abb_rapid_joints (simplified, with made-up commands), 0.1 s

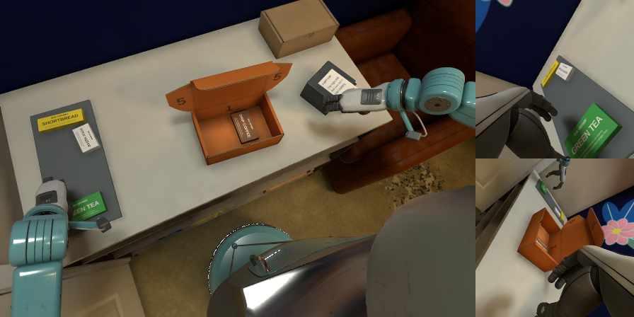R joints 28 74 -33 129 71 -43 -30, 432 -249 892, 35 -4 -94, 35 93 9, 35, tips 15 22 124, 21 72 126, 4 72 125. L joints -14 45 17 128 21 -77 19, 388 462 834, -4 29 -96, -99 -15 0, 74, tips 15 -2 124, 21 -91 125, 4 -92 125. Torso joints 271. Base. Camera 207 145 1454, 28 -17 -95, -30 -95 8
T_ROB_R: MoveAbsJ [27.8,74.3,-33.5,129.3,70.9,-42.9,-29.6], v10, fine, tool0;
T_ROB_R: g_MoveTo 34.6;
T_ROB_R: Set_thumb [15.0,22.0,124.1];
T_ROB_R: Set_index [21.1,71.5,125.6];
T_ROB_R: Set_middle [4.0,71.8,125.3];
T_ROB_L: MoveAbsJ [-13.7,45.4,17.1,128.1,21.4,-76.6,19.1], v10, fine, tool0;
T_ROB_L: g_MoveTo 74.4;
T_ROB_L: Set_thumb [14.7,-2.0,124.2];
T_ROB_L: Set_index [21.1,-91.1,125.4];
T_ROB_L: Set_middle [4.4,-91.8,125.1];
Set_torso [271.3];
Set_base [0.0,0.0,0.0];

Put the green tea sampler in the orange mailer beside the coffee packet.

T_ROB_R: g_MoveTo 34.7;
T_ROB_R: Set_thumb [15.0,22.5,124.1];
T_ROB_R: Set_index [21.0,71.4,125.2];
T_ROB_R: Set_middle [3.9,72.1,125.5];
T_ROB_L: MoveAbsJ [-13.8,44.9,16.5,127.6,20.6,-75.8,19.0], v30, fine, tool0;
T_ROB_L: g_MoveTo 74.3;
T_ROB_L: Set_thumb [14.7,-1.5,124.3];
T_ROB_L: Set_index [21.1,-91.3,125.3];
T_ROB_L: Set_middle [4.5,-91.8,125.2];
